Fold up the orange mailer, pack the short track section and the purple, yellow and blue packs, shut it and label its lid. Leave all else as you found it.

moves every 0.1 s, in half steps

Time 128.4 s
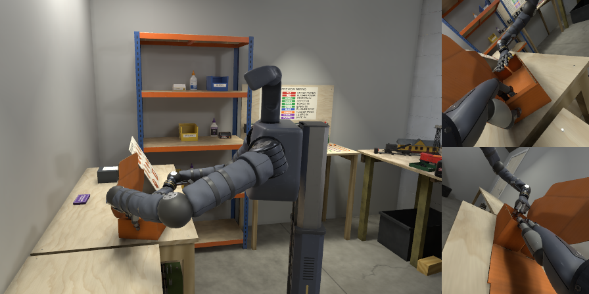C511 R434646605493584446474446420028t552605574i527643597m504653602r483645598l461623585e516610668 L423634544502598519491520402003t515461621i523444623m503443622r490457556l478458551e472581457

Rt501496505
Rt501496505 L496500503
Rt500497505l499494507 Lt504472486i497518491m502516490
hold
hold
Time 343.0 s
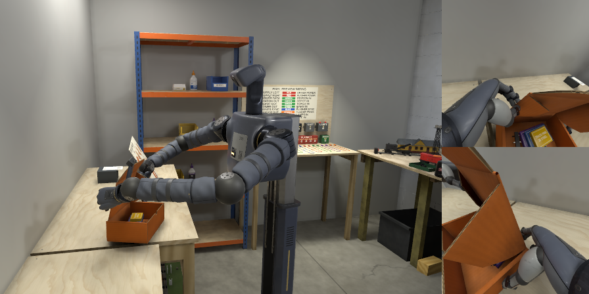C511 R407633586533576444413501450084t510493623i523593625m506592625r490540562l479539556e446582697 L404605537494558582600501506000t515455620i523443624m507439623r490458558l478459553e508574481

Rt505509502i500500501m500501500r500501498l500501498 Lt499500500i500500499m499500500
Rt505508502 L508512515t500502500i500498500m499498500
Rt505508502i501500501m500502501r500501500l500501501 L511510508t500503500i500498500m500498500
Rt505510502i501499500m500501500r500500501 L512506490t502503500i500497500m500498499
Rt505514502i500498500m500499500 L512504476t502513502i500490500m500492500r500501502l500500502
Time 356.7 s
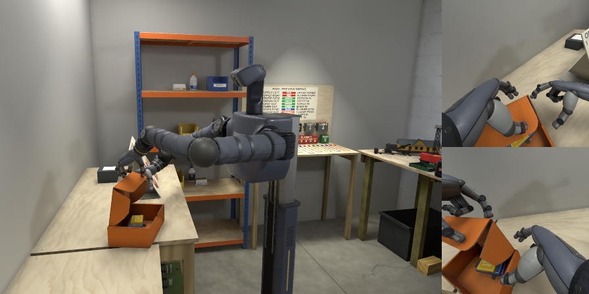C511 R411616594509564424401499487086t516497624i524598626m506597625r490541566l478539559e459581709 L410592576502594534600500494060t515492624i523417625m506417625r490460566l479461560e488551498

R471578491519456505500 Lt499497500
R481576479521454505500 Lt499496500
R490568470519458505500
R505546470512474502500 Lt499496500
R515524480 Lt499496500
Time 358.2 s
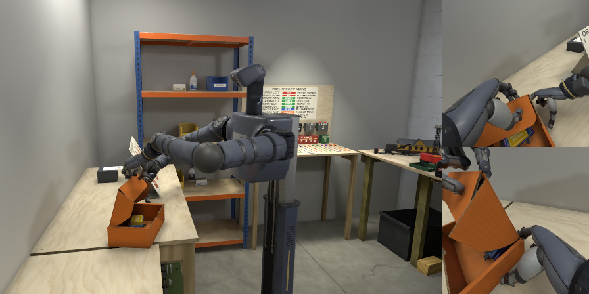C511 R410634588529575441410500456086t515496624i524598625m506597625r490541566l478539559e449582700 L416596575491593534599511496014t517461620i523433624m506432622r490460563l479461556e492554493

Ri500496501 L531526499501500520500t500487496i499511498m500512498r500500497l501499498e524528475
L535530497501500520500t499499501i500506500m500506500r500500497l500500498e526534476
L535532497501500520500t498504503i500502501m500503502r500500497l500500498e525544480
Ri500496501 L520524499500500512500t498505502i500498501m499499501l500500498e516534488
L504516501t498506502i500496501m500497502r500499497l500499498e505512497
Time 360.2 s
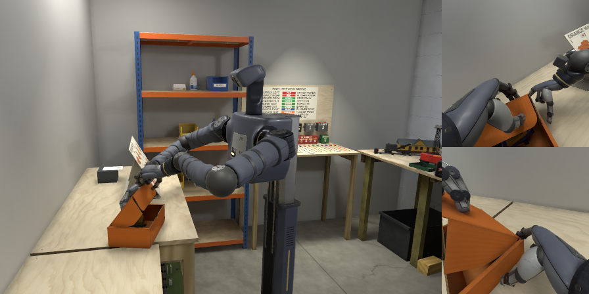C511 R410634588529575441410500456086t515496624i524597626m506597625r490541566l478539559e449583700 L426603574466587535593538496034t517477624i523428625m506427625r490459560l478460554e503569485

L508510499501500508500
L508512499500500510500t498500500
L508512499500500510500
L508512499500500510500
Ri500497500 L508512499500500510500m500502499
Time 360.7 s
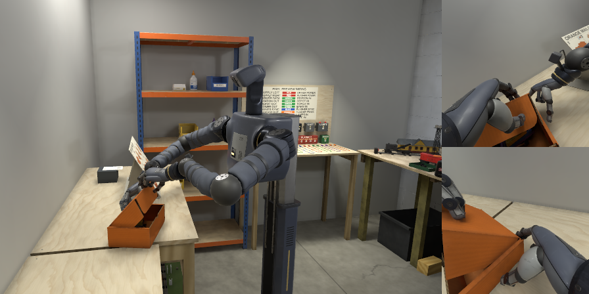C511 R410634588529575441410500456086t515496624i524597626m506597625r490541566l478539559e449583700 L428606574458584536589546496034t517477624i523428625m506427625r490459559l478460554e506576484

L506512499500500510500
L506512499500500510500
L506510501t498499501m500502500
hold
Ri499497501 Lt497499500m500503500
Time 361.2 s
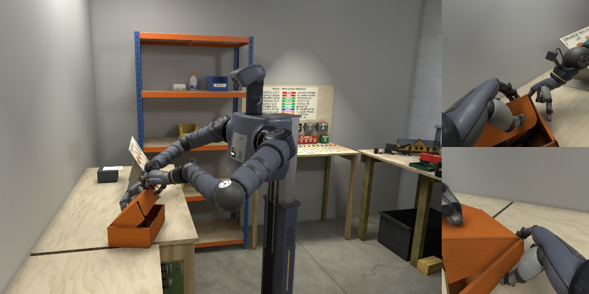C511 R410634588529575441410500456086t515496624i524597625m506597625r490541566l478539559e449583700 L429607574454581536586550496034t516477624i523428625m507428625r490459559l478460554e509581483

hold
L500504500500500502500i500501500m500503499
L507514497500500512500t498498500e518526499
L517528496502500525500e542558500
L521536497502500529500m500503499e554576506
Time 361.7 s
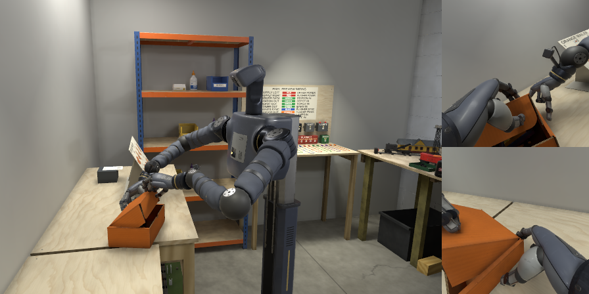C511 R410634588529575441410500456086t515496624i523597626m506597625r490541566l478539559e449582700 L431611574445575536580560496033t516477624i523429625m507429625r490459559l478460554e513586483

Ri501497500 L519536497502498529500e555574510
L514534498502498525500t498499499
L510532500501500518500i500499500m499502499
L506530499500500512500t498499499
R500500500 L504526499t499500499i500498500m499500500
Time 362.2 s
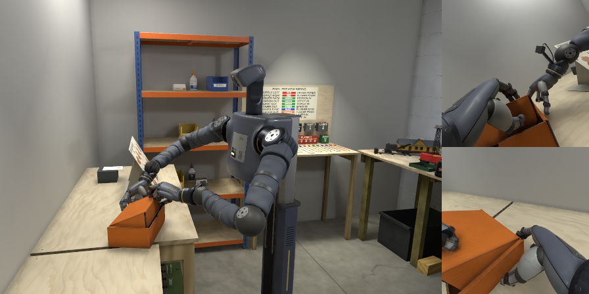C511 R410634588529575441410500456086t515496624i524597625m506597625r490541566l478539559e449582700 L434618574433564537568573497035t516478624i523428625m506429624r490459559l478460554e525601486

R491496507 L503510507500500486500t498509500i500491500m500492501r500500502l500500502
R479492517 L502492514499500465500t498511500m500490501r500502503l500500503
R480486537 L504486515497500455500t498511501m500489501r500502503e433428488
R491480557i500501500 L509490509497500453500t500505500r500501503e437420486
R499482546i500503500 L516498502498500457500t501500500l501500502
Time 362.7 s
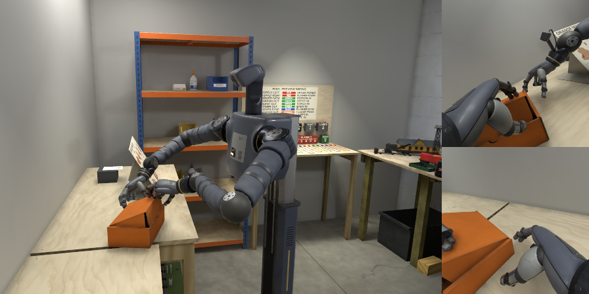C511 R406630597529575441410500456085t515496624i524595626m506597625r490541566l478539559e451577704 L437617576457583536588547497058t514490624i523419625m506415625r490461563l478460557e514589484

R501490518 L520508501498502461500m501500500r500500502
L518520499499502467500m501503500r500500502
L512530498500500476500m501505500l500501501
L508534499498500484500m500506500r500499501
L506534501499500492500m499506500r500499501
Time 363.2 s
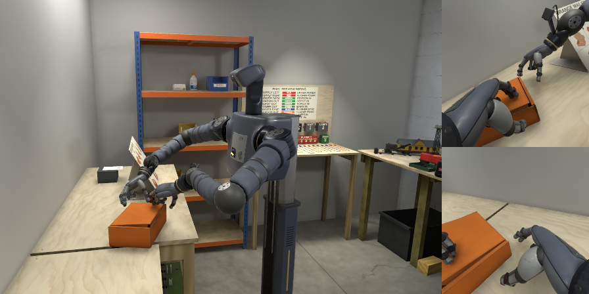C511 R407630598529575441410500455086t515496624i524597626m506597625r490541566l478539559e452575706 L441624576478591535597525496055t515488624i523419625m507416626r490460566l478461559e509582484

L506530501501500496500m499505500l500500501
L502524498m499505500
L500516498m499504500
Lm499504500e498498502
hold
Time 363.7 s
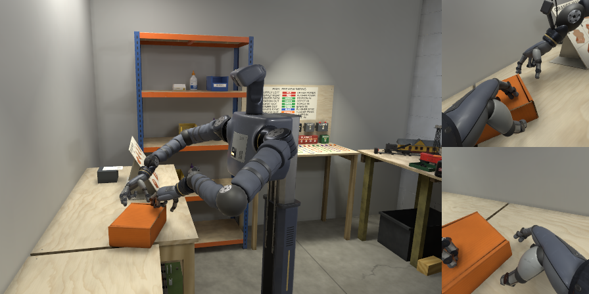C511 R407630598529575441410500456086t515496624i524597626m506597625r490541566l478539559e452575706 L442627576477591535596526496055t515488624i523419625m507418625r490460566l478461560e510584484

hold
Lm498505501
hold
hold
R498500498
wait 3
R507466519t500507500i499494500m500493500 L502488498t500493501i500507500m499508501
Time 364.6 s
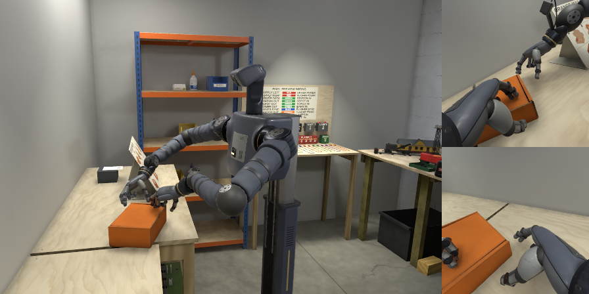C511 R407629598529575441410500455086t515497624i524597626m506597625r490541566l478539559e452575706 L442627576477591535597526496054t515488624i523419625m507418625r490460566l478461560e510584484

R514430541504498501500t500512500i499489500m500488500 L507462495t500488501i500512500m500512501
R523414558513490510500t500511500i500489500m500488500 L512438486t500488500i500512500m500512500
R533412564523482520500t500511500i500490500m500488500 L519428469498500498500t500490500i500505500m500506500
R536412566529480523500t500511500i500489500m500488500 L512430435494498497500t500496500i500505500m500505500e529424458
R534414566531478523500t500510500i500489500m500488500 L504438406491498495500t500497500
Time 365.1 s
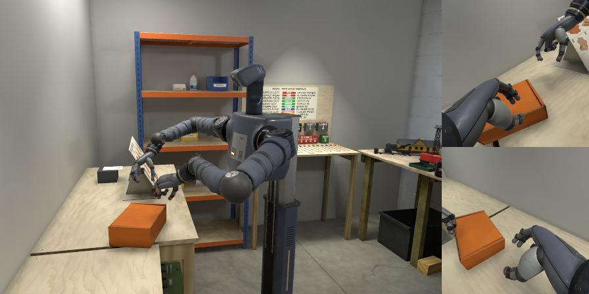C511 R414606616523588459417496445050t515514625i523580626m506578625r490541566l478539559e462558717 L445610565480592532597523496027t515474625i523432626m506432626r490460566l478461560e513572478

R532416566531476523500t500509500i500489500m500488500 L510446392489498492500t501492498i500507499m500507498r500500499l501500499
R534414566529476523500t500509500i500488500m500493500 L523450390489496490500t500499500i500501500m500501500r499500500l501500500
R536414566529478523500t500510500i500494500m500495500 L537454392489496490500m500499500r499500500
R536414566531478523500t500503500i500495500m500497500e554472520 L548458396487498492500r500500501e602446467
R534414566531478523500t500504500 L556464399487498492500
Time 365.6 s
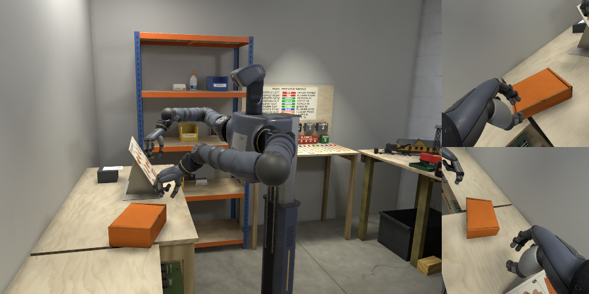C511 R423583635507599489431497428028t515525625i524568626m506567625r490541566l478539559e477545725 L454598535486597521599515497024t515473625i523434626m506434626r490460566l479461560e537554466

R531422563527478520500t500507498i500494499m500496499 L562470402489496492500r501500500
R520454540519486511500t500502500i500499500m500499500 L566474403489496492500
R506484513 L571474404487498490500
Ri500502500 L573478406487498490500
L576480411487498490500
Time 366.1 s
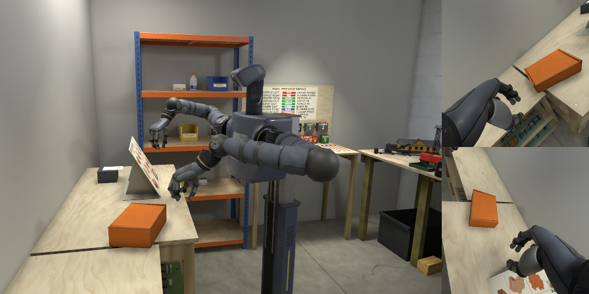C511 R426575642500600500437500422024t515527625i524566626m506566625r490541566l478539559e484542727 L474591509493599510600507499024t515473625i523434626m506433626r491460566l479461560e570550465

L580482411489496490500
L582482411489496492500
L582482411487498492500
L575484418487498490500e571516537
L546490450e539512524
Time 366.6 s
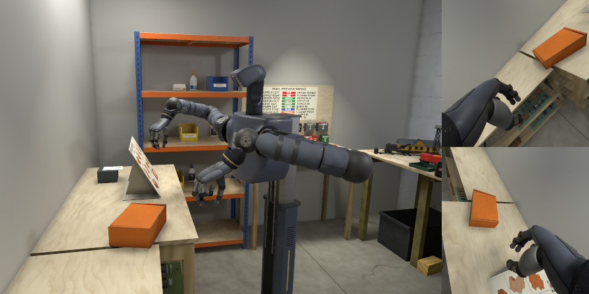C511 R426575642501600500437500422024t515527625i524566625m506566625r490541566l478539559e484543726 L495586486499600500600501501024t515473625i523434626m506433626r491460566l479461560e596554475

L515498482e511506508
Le498502500
hold
hold
hold
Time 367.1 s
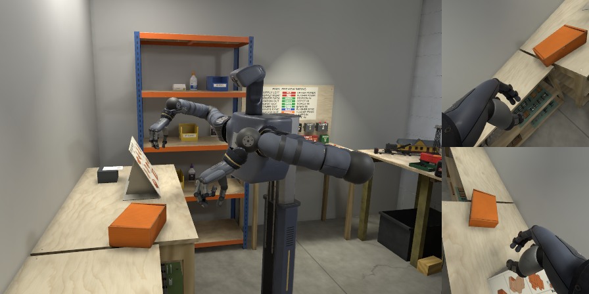C511 R426575642501600500437500422024t515527625i524566625m506566625r490541566l478539559e484543726 L496586485500600500600500501024t515473625i523434626m506433626r491460566l479461560e598555475

hold
L500498498
hold
hold
hold
B500500502
